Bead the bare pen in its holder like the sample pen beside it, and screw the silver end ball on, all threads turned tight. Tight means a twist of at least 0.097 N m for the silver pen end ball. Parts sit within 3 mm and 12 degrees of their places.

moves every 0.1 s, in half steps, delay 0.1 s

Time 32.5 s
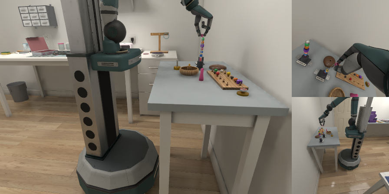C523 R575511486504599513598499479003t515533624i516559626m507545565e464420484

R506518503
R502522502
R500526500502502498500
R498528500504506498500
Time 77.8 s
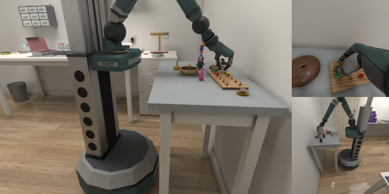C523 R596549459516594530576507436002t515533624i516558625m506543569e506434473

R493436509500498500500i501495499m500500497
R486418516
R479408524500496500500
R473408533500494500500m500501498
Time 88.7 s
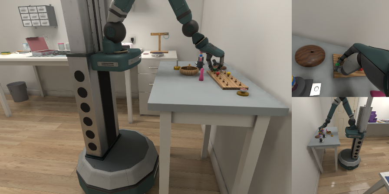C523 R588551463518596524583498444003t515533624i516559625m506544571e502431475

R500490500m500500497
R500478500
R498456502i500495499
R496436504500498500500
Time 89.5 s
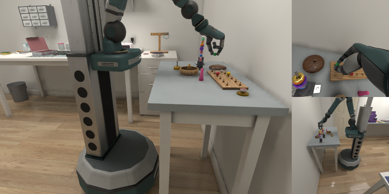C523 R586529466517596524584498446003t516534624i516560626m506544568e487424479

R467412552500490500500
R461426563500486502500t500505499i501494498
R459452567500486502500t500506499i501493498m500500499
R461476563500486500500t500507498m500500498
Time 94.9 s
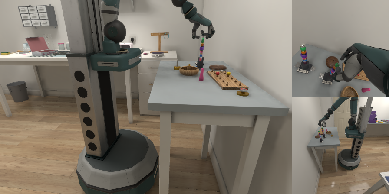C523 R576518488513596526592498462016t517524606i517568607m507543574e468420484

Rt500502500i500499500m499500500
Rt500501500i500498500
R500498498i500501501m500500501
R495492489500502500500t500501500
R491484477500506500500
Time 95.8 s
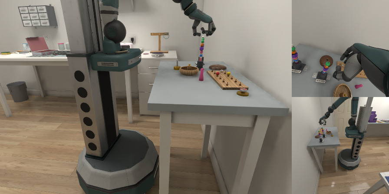C523 R575515479513596523590498457013t517527606i517567608m506543575e464420484

R548564440479484510500
R550572440477480511500
R548576442479482508500
R544578443481484506500
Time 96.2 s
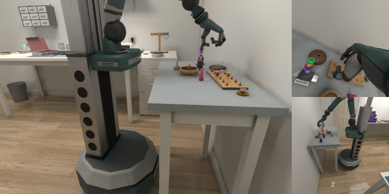C523 R584528466503599510595500468013t517527606i517567608m506543575e482423481

R533572448486490504500
R523560455490496501500
R515542468
R508526481496500500500
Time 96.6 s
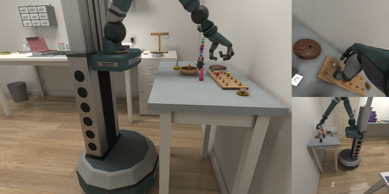C523 R590543456500600501597500474013t517527606i517567608m506543575e498429475

R503512490
hold
hold
hold
hold
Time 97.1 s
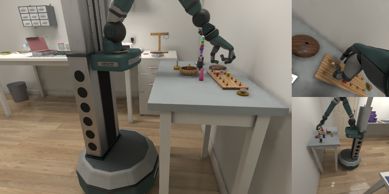C523 R591545454500600500597500475013t517527606i517567608m506543575e501431474

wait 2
R502506502498498500500
R504514502496494500500
R508524503494490501500
R513532505492486501500
R511534505492488501500
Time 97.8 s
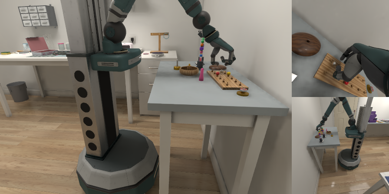C523 R592548454500600497598500479013t517527606i517567608m506543575e504432474

R506532501494492501500
R502524500
R502516500
R500508502500500500500
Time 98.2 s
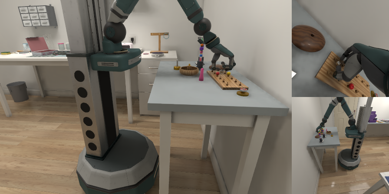C523 R594555455499600493599500485013t517527606i517567608m506543575e509435473

hold
R500500500
hold
hold
hold
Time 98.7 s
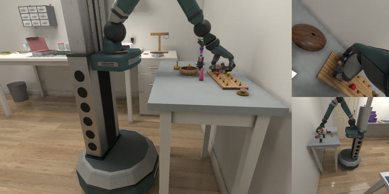C523 R594556455499600493599500485013t517527606i517567608m506543575e509436473

hold
R500502500
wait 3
Rt500505500i500495500
hold
Ri500495500
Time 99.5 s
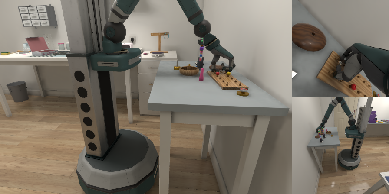C523 R594556455499600493599500485011t517528606i517566608m506543575e510436473

Ri501495500
Ri501495500
Rt500498500i501495500
Ri500499499
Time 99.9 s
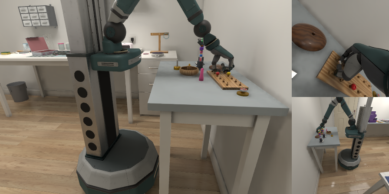C523 R594556455499600493599500485004t517532606i518560608m506543575e510436473

Rt501502499i500498498m500500498
Rt501504498m500500497
Ri500497499m500500497
R500502498t500503499i501496499m500500497
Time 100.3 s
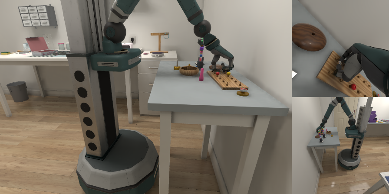C523 R594556455499600493599500485003t518532606i518558607m506543573e510436473

Rm500500497
R500500500m500500497
Rm500500497
hold
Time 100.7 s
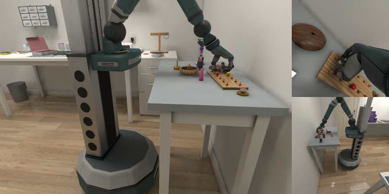C523 R594556455499600493599500485002t518533606i519558608m507543569e510436472

Rm500500497
hold
hold
Rm500501498
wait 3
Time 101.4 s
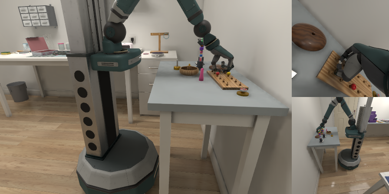C523 R594556455499600493599500485002t518534606i519558608m507544564e510436472

R500496500
R500488500
R500480500
R498470500
R494446505500498500500
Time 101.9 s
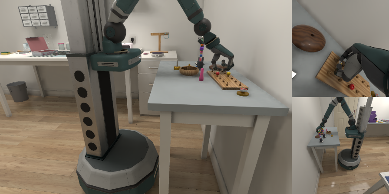C523 R594554455499600493599500485002t518533606i519558608m507544564e508435473

R491420513
R484404522500496502500
R479400530500494502500
R473402543500492500500
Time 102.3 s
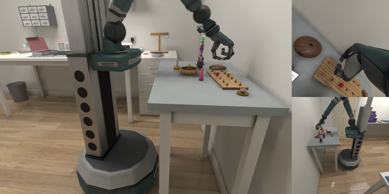C523 R592538457499600493599500487002t518533606i519558608m507544564e498429476

R464410556500490500500
R457424567500486502500
R452442576500484502500
R452464576500484500500
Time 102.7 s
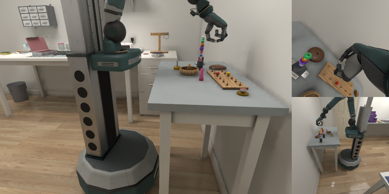C523 R585519468500600493600500494002t518533606i519558608m507544564e480422481

R455484569500484500500
R468496554500488502500
R482502534502494502500t499501499
R492502517
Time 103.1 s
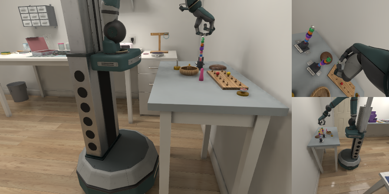C523 R575514481501600492600500505002t518533606i519558608m507544564e468420484

R497500508
hold
hold
hold
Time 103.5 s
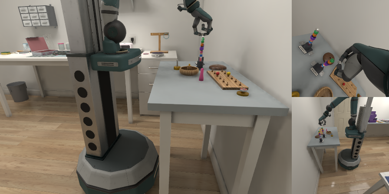C523 R574514484500600493600500506003t517533606i519558608m507544564e467420484

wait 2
R507504509500496500500
R514508517500494500500
R514514517
R509516511500498500500
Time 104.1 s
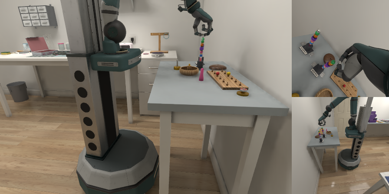C523 R576515486501600493600500508003t517533606i519558608m507544564e469421484

R505516508500498500500
R502512504i500495497
R500510502
R498510500
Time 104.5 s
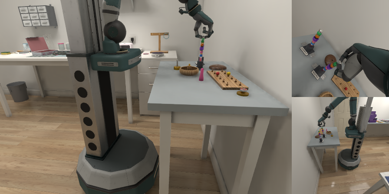C523 R577518487501600493600500509002t517533606i519558608m507544564e472421484

R500510500
hold
Rt501503500i500499501
Rt500504501i500498502m500499510
